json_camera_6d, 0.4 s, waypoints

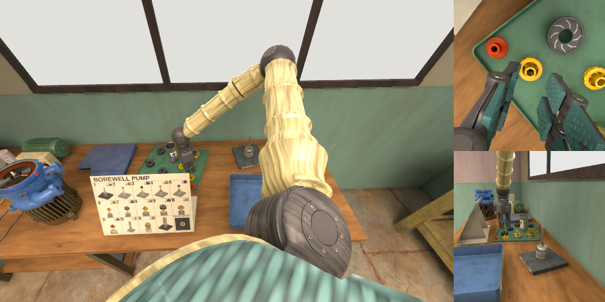R -205 93 964, 1 71 71, -50 -61 62, 31. Base. Head -55 45. Camera 847, 0 -70 -71
{"arm": {"position": [-0.205, 0.093, 0.964], "rotation": [-0.865, 0.358, -0.352, -0.502, -0.608, 0.615], "gripper": 0.031}, "base": [0.000, 0.000, 0.000], "head": [-0.963, 0.792]}

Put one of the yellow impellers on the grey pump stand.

{"arm": {"position": [-0.206, 0.134, 1.003], "rotation": [-0.889, 0.329, -0.318, -0.458, -0.628, 0.630], "gripper": 0.030}, "base": [0.000, 0.000, 0.000], "head": [-0.961, 0.792]}
